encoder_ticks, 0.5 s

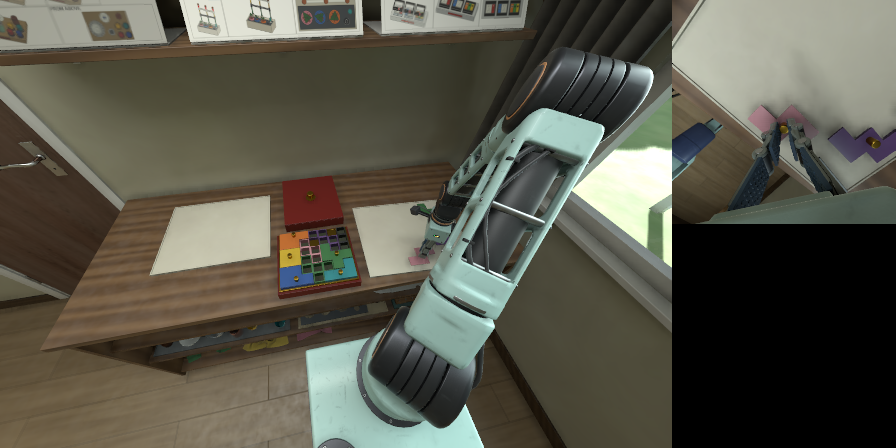R joints 46 41 10 114 -15 26 -83, 380 -273 45, 1 0 -100, 85 -53 1, 14. Torso joints 382. Base. Camera -4 121 734, 63 -12 -77, -18 -98 0
2575,2518,2161,3342,1877,2341,1102,14,382,0,0,2048

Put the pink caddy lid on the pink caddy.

2595,2440,2189,3352,1897,2409,1090,0,382,0,0,2048
